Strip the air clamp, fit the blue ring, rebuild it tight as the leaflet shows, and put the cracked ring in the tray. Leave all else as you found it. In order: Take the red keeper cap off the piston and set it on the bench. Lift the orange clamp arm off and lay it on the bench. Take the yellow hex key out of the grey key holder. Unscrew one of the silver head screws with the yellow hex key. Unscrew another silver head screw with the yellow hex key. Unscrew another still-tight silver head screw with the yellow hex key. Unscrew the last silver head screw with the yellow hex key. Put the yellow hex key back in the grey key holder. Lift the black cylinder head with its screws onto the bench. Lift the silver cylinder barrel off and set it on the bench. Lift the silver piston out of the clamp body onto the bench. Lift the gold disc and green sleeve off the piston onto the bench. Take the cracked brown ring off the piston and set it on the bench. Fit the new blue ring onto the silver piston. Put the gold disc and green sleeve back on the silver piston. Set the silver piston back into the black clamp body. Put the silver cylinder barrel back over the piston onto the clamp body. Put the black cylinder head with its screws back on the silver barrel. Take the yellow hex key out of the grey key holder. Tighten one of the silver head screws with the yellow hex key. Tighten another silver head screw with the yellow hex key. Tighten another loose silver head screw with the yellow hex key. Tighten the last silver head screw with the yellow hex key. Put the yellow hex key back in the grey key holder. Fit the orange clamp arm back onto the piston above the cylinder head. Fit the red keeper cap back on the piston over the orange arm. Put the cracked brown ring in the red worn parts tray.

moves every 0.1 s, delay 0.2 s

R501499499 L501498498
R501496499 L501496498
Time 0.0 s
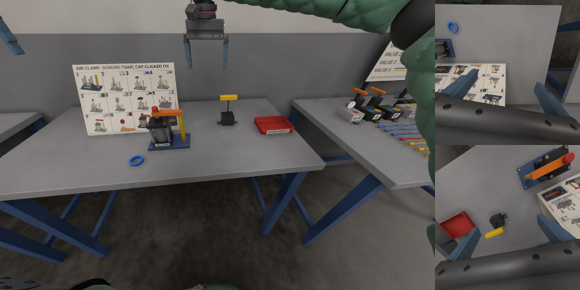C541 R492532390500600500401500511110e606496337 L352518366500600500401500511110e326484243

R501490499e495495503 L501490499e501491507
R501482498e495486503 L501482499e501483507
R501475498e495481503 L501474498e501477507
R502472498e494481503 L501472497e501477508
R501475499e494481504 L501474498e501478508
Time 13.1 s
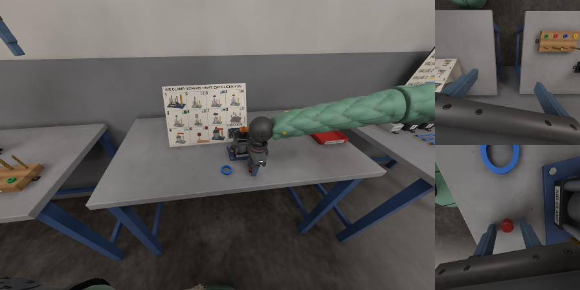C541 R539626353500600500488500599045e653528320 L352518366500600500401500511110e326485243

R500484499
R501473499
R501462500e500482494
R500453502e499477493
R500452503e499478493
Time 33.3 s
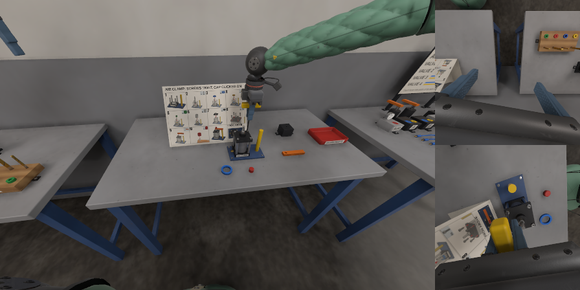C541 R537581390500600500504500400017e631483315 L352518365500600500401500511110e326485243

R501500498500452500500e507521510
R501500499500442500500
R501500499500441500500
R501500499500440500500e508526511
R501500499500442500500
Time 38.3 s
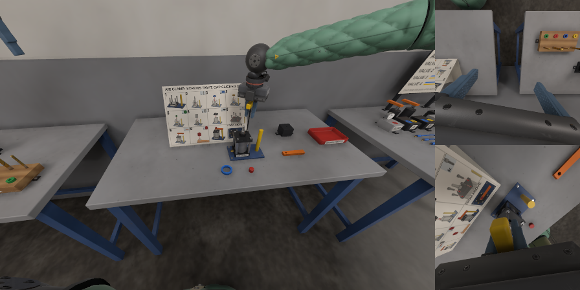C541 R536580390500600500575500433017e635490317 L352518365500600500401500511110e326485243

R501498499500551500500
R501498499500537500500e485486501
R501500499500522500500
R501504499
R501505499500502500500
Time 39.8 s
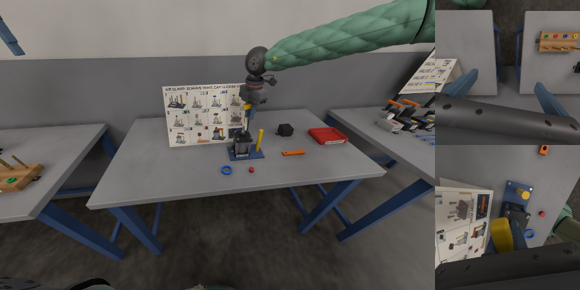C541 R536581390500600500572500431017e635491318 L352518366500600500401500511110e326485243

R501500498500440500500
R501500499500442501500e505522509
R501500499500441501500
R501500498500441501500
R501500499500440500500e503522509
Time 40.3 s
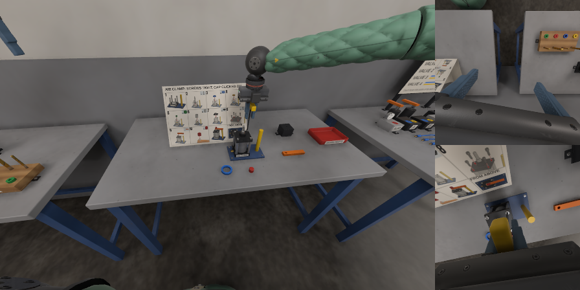C541 R537581390500600500592499539017e640501320 L352518365500600500401500511110e326485243

R500500499500441500500
R500500498500441500500e501519508
R501500498500443501500
R501500498499444501500e501518507
R501500499499444500500
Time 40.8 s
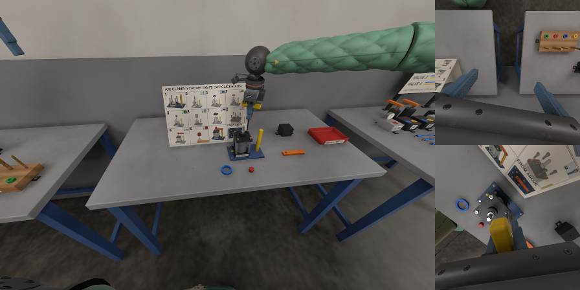C541 R537581390501600501521499598017e643510322 L352518365500600500401500511110e326485243

R501500499499444500500e499517508
R501500498500443501500
R501500498500443501500e500516506
R501500498500443500500
R500500499499443500500
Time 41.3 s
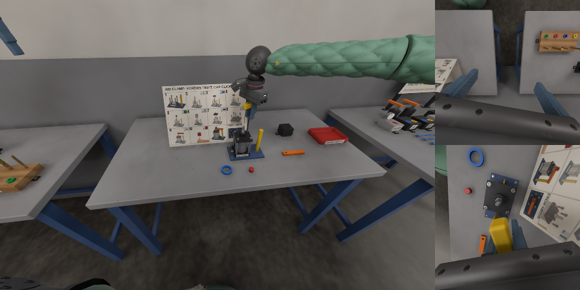C541 R537581390500600501421499561017e645517323 L352518365500600500401500511110e326485243

R501500499499444500500e496514508
R501500498500444500500
R501500498500444500500e497511506
R501499498500443500500
R501498498500455500500
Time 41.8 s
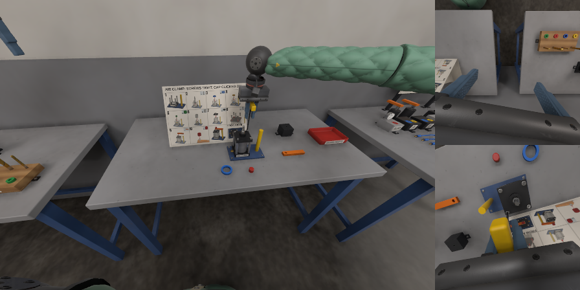C541 R537581390500600500407500464017e646523325 L352518365500600500401500511110e326485243

R501495498500490500500
R501492499499524500500e494493503
R501492498499544500500e493488502
R500496498500553500500e493489502
R501499499500555500500e494492502
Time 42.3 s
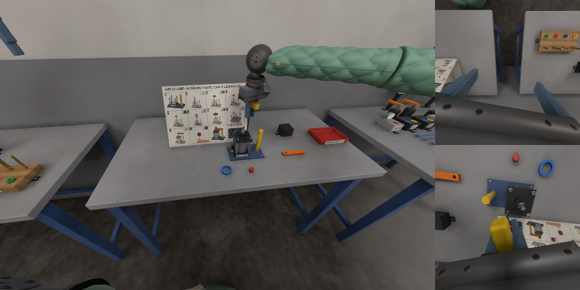C541 R536579389500600500404500471017e646522324 L352518365500600500401500511110e325485242

R501498499500556500500
R501499499500555500500e495491501
R501499499500555500500
R501497499500556500500e494489501
R501498498500555500500
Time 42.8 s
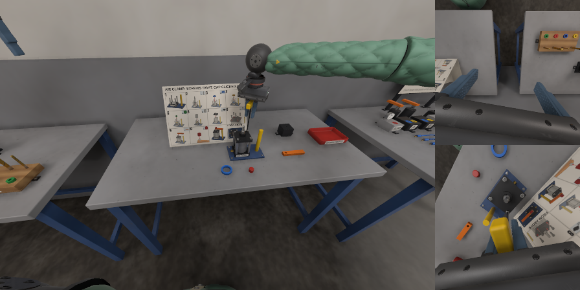C541 R536579389500600500425500566017e644516323 L352518365500600500401500511110e326485243

R501498498501556500500e494488500
R501499499501556500500
R501498499500556501500e492487500
R501499499500557501500
R501498499500558500500
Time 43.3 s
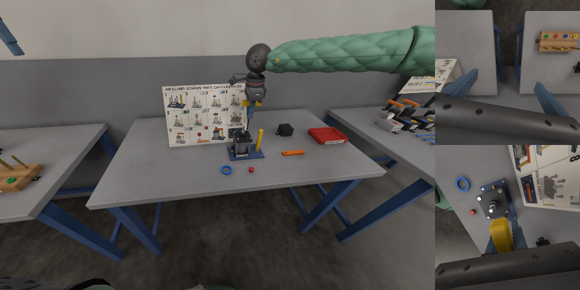C541 R536579389500600500518500598017e643509322 L352518365500600500401500511110e326485243

R501498499500558500500e490485501
R501498499500559500500
R500498498500557500500e489484500
R500499498500559500500
R501498499500558500500e488483500
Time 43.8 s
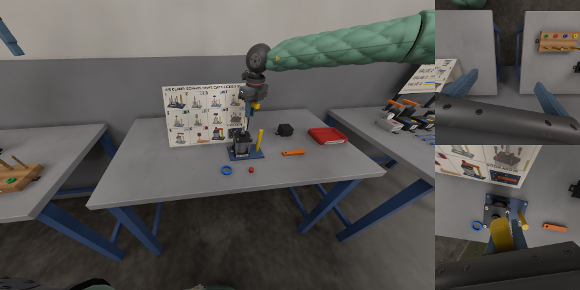C541 R536579389500600500598500521017e640500320 L352518365500600500401500511110e326485243

R501498499500558500500
R501498499500558500500e485481499
R501499499500558500500
R501498499500558500500
R501498499500557500500e482479499
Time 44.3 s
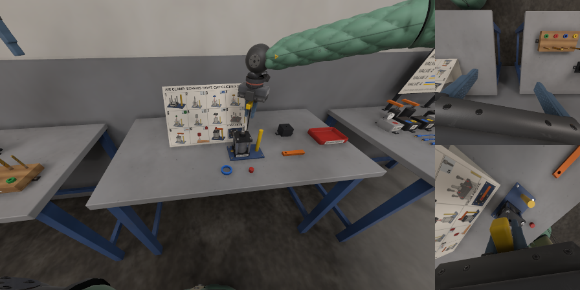C541 R536579390500600500566500424017e635489317 L352518365500600500401500511110e326485243

R501498499500549500500
R501498499500535500500
R501501499500521500500
R502504499
R501505499500502500500
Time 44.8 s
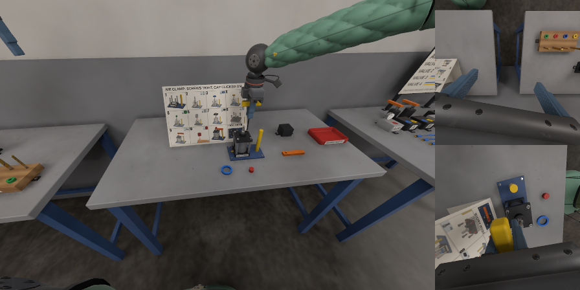C541 R536580390500600500506500400017e630481315 L352518366500600500401500511110e326485243

R501503499
hold
R501500498
hold
R501500499500485500500
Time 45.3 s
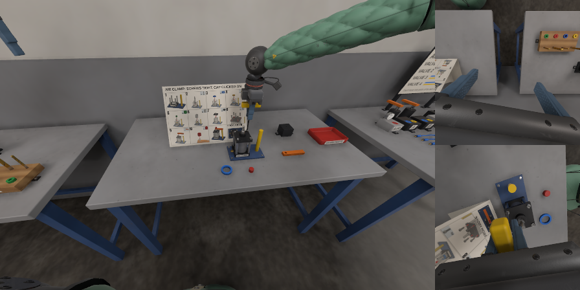C541 R537581390500600500504500400017e629481315 L352518366500600500401500511110e326485243

R501499499500462500500
R501499499500446500500e510525511
R501499498500441501500
R501499498500441501500
R501499498500441501500e508525510
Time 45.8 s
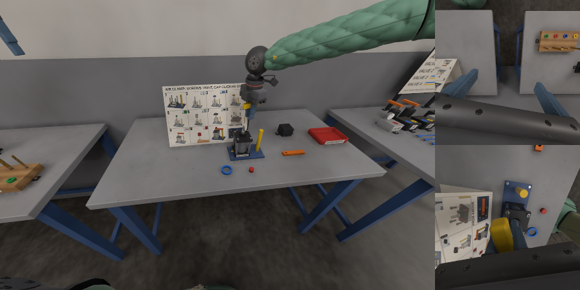C541 R537581390500600500565500424017e634489317 L352518366500600500401500511110e326484243

R501499498500442500500
R500499498500442500500e505522510
R501499499500442500500
R501499499500442501500e504521509
R501499498500442501500
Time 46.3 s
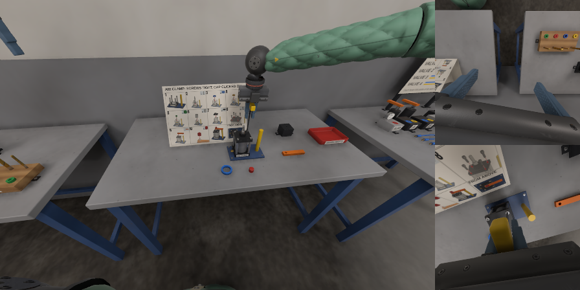C541 R537581390501600500595499532017e639500320 L352518365500600500401500511110e326485243

R501499498500442500500
R501499499500441500500e501520509
R501499499499443500500
R501499498500444500500e499517508
R501499498500445500500
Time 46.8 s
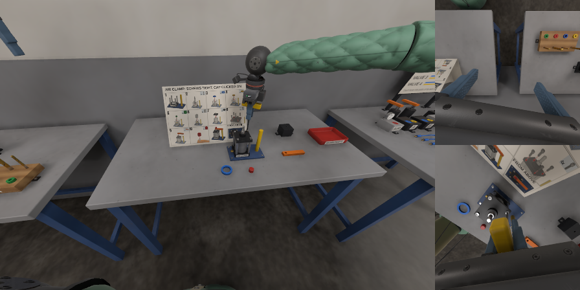C541 R537581390500600500518500598017e643509322 L352518365500600500401500511110e326485243

R501500498499444500500e499516507
R501500499499444500500
R501500499499444500500e499516507
R501499499499444500500
R501499498500444500500e498514507
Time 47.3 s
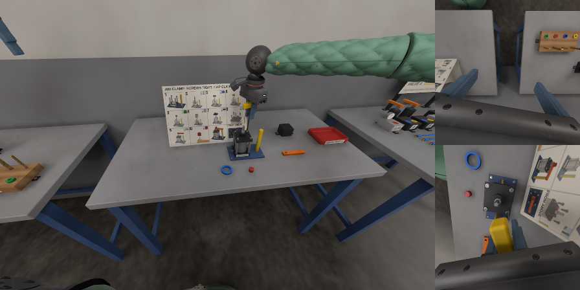C541 R537581390500600501433500574017e645516323 L352518365500600500401500511110e326484243

R501499498500443500500
R501499498500444500500e497513507
R501499499499444500500
R501499499499444499500e496512507
R501499498500447499500
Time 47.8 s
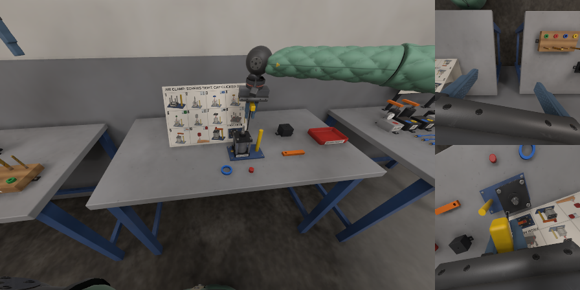C541 R537581390500600500402500481017e646523325 L352518365500600500401500511110e326485243

R501496498500476500500
R501493498500512500500e494495503
R501492498500538500500e493489502
R501495498500550500500e493489502
R501498499500554500500e494491502
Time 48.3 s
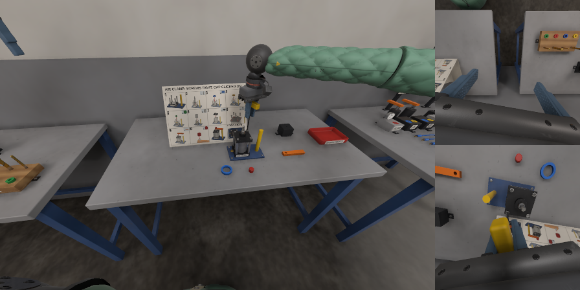C541 R536579389500600500404500473017e646522324 L352518365500600500401500511110e325485242

R501498500500555500500
R501499499500555501500e494490501
R501499499500556501500
R501497498500556500500
R501498498500556500500e494490501
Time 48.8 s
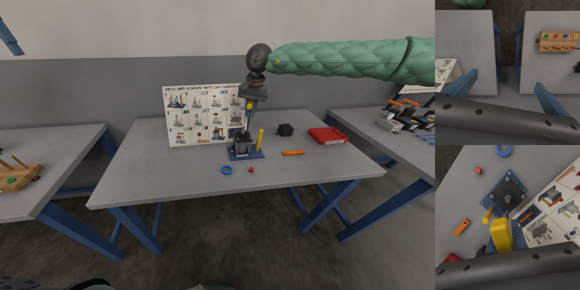C541 R537579390500600500420500560017e645516323 L352518365500600500401500511110e326485243

R501498499501557500500
R501499499500556500500e493488501
R501498499500556501500
R501498499500556500500e492487500
R501499498500557500500
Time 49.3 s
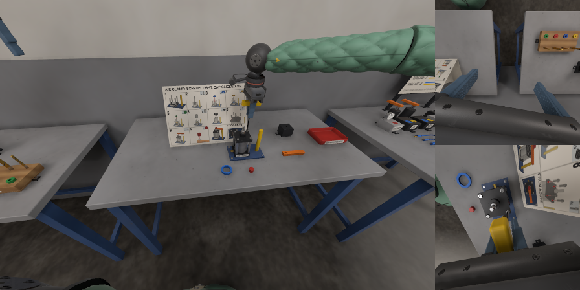C541 R537579390500600500519500598017e643509322 L352518365500600500401500511110e326485243

R500498499501559500500e490484500
R501498499500560500500
R500498498500559500500e489483500
R501499499500559500500
R501498499500557500500e488483500
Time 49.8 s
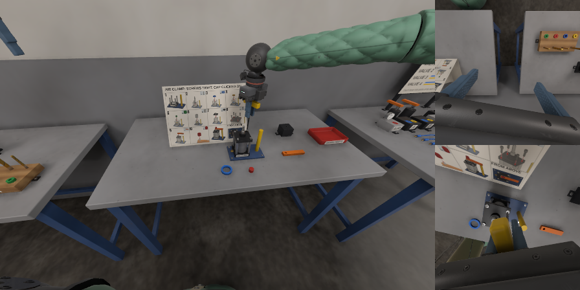C541 R536579389500600500596500530017e640500320 L352518365500600500401500511110e326485243

R501498499500558500500
R501498499500559500500e485481499
R501498499500559500500
R501498499500558500500
R501498499500558500500e482479499
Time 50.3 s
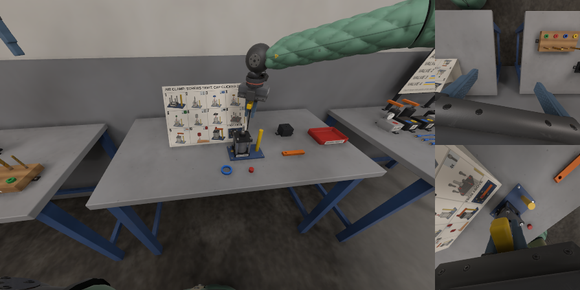C541 R536579390500600500579500438017e635489317 L352518365500600500401500511110e326485243

R501499499500555500500
R501498499500541500500
R501500498500526500500
R501503499500512500500
R501506499
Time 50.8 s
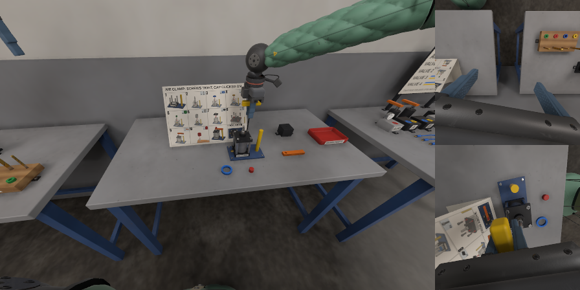C541 R537579390500600500508500400017e629480314 L352518365500600500401500511110e326485243

hold
hold
R501499498500476500500
R501499498500453500500e509523511
R501500498500442500500
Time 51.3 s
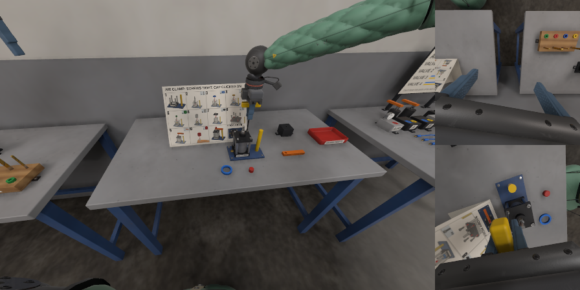C541 R537581390501600500526500404017e630482315 L352518366500600500401500511110e326485243

R501500499500441501500e510526511
R501500499500441501500
R501500499500441500500
R501500498500440500500e507525511
R501500499500442501500
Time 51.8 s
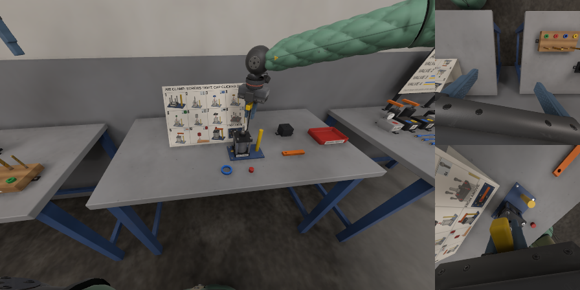C541 R536581390501600500594500467017e637494318 L352518365500600500401500511110e326485243

R501500498500442501500e505522509
R501500498500442500500
R501500498500440500500
R501500499499441500500e503521508
R501500499499443501500
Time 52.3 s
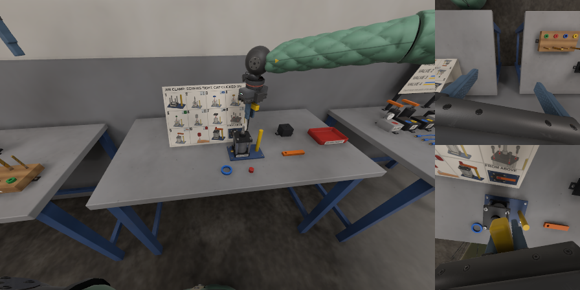C541 R537581390501600501574499567017e641504321 L352518365500600500401500511110e326485243

R501500498500443500500e501519508
R501500498500444500500
R501500498500443500500e499517508
R501500499499444500500
R501500499499444500500e499516507
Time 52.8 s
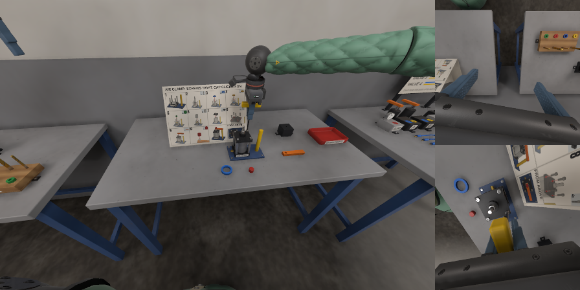C541 R537581390500600501470499595017e644512322 L352518365500600500401500511110e326485243

R501500499499444500500
R501500498500444500500e499516507
R501500498500444500500
R501500498499444500500e497513507
R501500499499443500500
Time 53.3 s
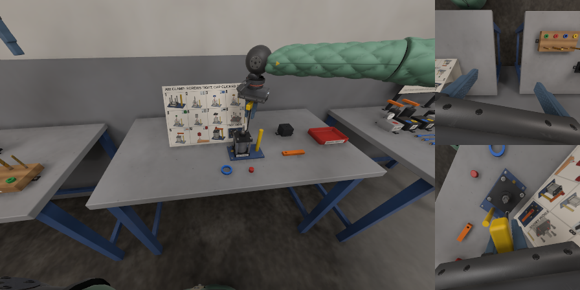C541 R537581390500600501406500534017e645519324 L352518365500600500401500511110e326485243

R501500499500445500500e496513507
R501500499500444500500
R501499499500453500500
R501495498500483500500e496502504
R500492498500514500500e493492503
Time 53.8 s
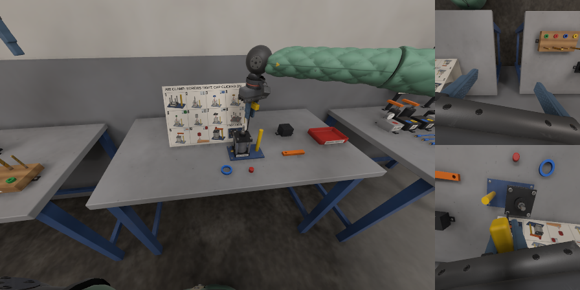C541 R537581390500600500421500438017e646525325 L352518365500600500401500511110e326485243

R498492498500537499500e492489503
R496495498500549500500e491491504
R496497498500554500500e492489503
R497498498500555500500e492490503
R496498498500555500500
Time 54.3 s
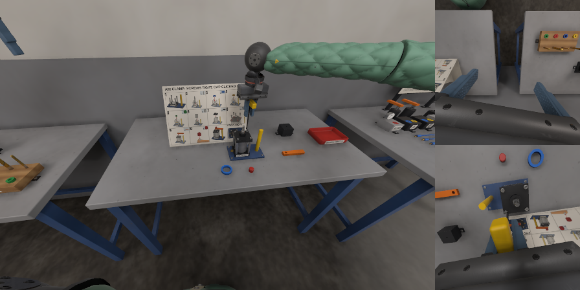C541 R535578389500600500400500500017e644519325 L352518365500600500401500511110e326485243

R496498499501555501500e491490503
R496498498501555501500e491487502
R496498497500555500500e490487503
R496497498500555500500e489489504
R496498499500556500500e489488503
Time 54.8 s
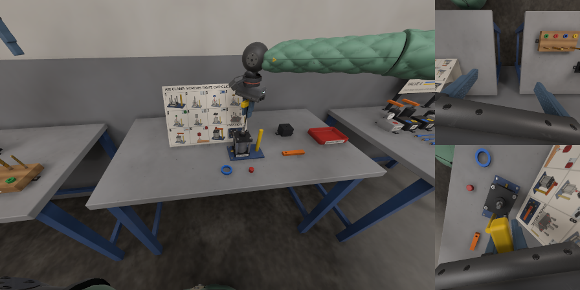C541 R532578389500600500446500584017e641512324 L352518365500600500401500511110e326485243

R496498498500557501500e489486502
R496499498500558501500e488485502
R496498498500558500500e487485502
R495499498500557500500e485485503
R495498498500557500500e485484502
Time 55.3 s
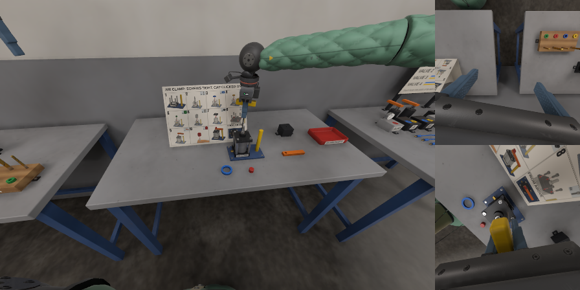C541 R530578389500600500555500584017e637503323 L352518365500600500401500511110e326484243

R496499498500558500500e484483502
R496499498500557500500e484483501
R495499498500558500500e483482501
R496499498500557500500e482482501
R496499498500556500500e481481501
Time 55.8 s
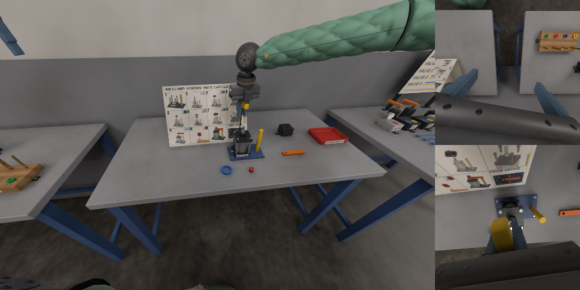C541 R527579388500600500600500493017e631493322 L352518365500600500401500511110e326485243

R496499498500556500500e480480500
R496499498500557500500
R495499499500558500500
R496500498500558500500
R496500498500558500500e471475497
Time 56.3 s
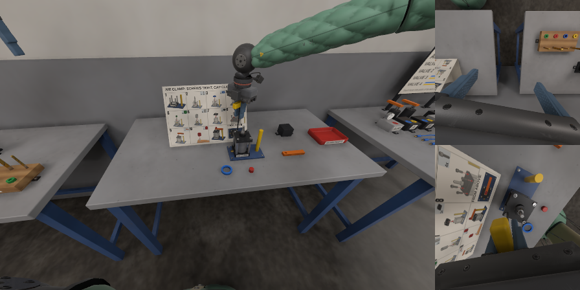C541 R524579388500600500554500416017e623481319 L352518365500600500401500511110e326485243

R496499498500555500500
R497498499500539500500
R500498499500517500500
R502499499
hold
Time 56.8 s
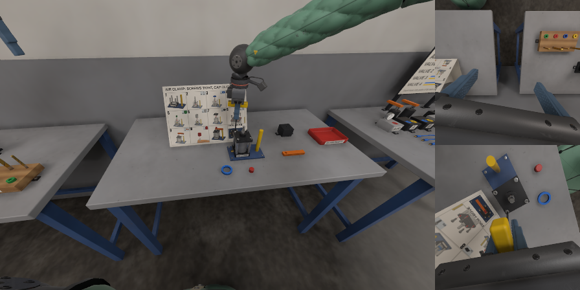C541 R523579388500600500479500402017e613470316 L352518365500600500401500511110e326484243

hold
hold
hold
R500498498
hold
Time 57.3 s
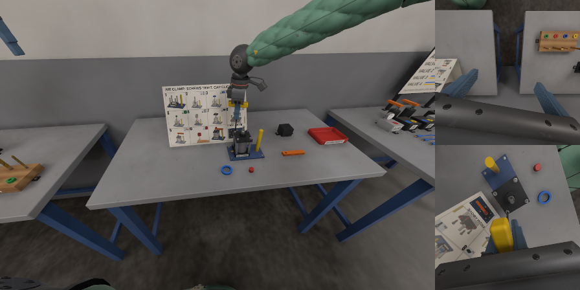C541 R522580388500600500479500402017e613470316 L352518365500600500401500511110e326485243

R501499499
R501499499
hold
R501499499500503500500
R501500499500511500500
R501502499500514500500
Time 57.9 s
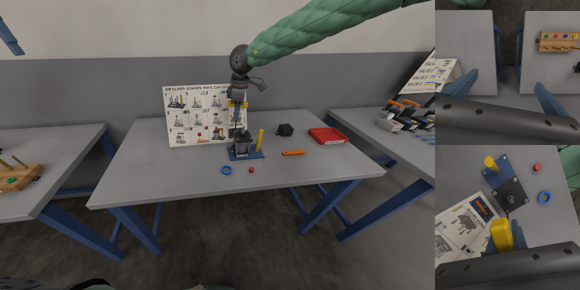C541 R522580388500600500478500402017e612470316 L352518365500600500401500511110e326484243

R501504498500509499500
R501505498500496500500
R501503498500476500500
R501503499499460501500
R501503499499455501500
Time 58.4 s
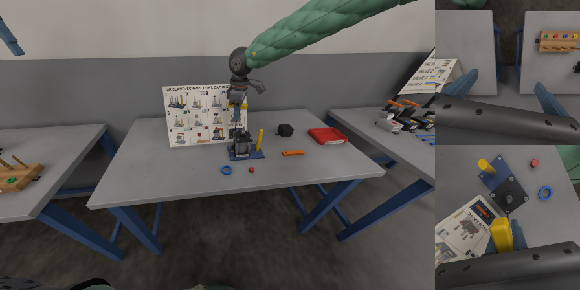C541 R522581388501600501480501402017e612470317 L352518366500600500401500511110e326484243

R501503499499455501500
R501500498500453500500
R501500498500454500500e510523512
R501500498500453500500
R501500499500461501500
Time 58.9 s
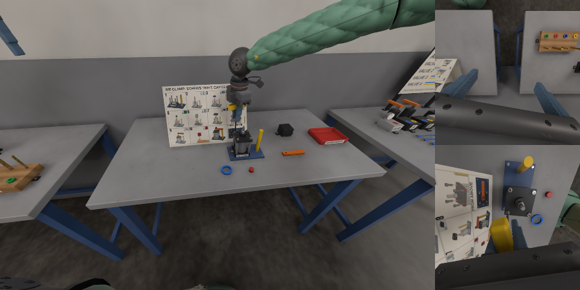C541 R522582388501600500559500419017e621482321 L352518366500600500401500511110e326485243

R501500499500478501500
hold
hold
hold
R500500499500476500500
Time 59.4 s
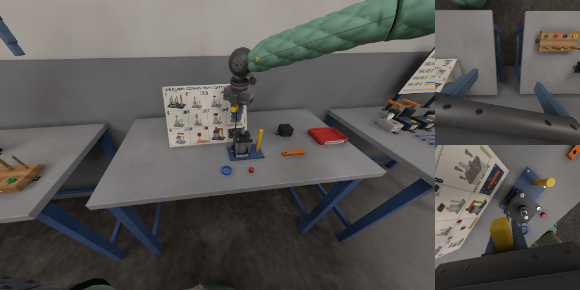C541 R522582388501600500584500445017e624487323 L352518365500600500401500511110e326485243

R501500499500453500500e506522510
R501500499500444501500
R501500499500443502500e508525510
R501500498500441501500
R500500498500442501500
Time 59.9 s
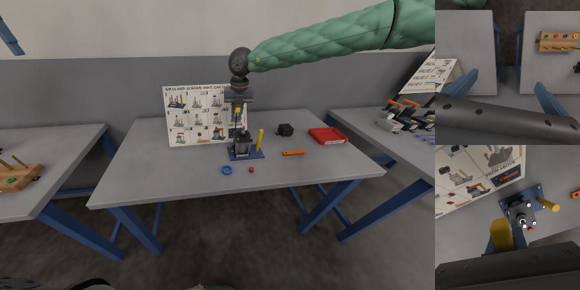C541 R522582388501600500596500528017e628495325 L352518365500600500401500511110e326485243

R500500499500442500500e504524510
R500500499499441501500
R501500499499441501500e503524509
R501500498500441501500
R501500498500441501500e502520507
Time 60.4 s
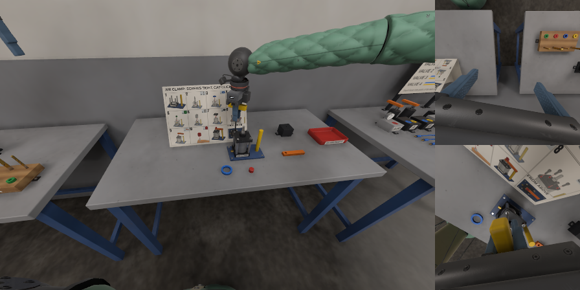C541 R522581388501600500524500597017e632505328 L352518365500600500401500511110e326484243

R500500499499441501500
R500500499499442501500
R500499498499441501500e500520508
R501499498499443501500
R500500498499442501500e499517507
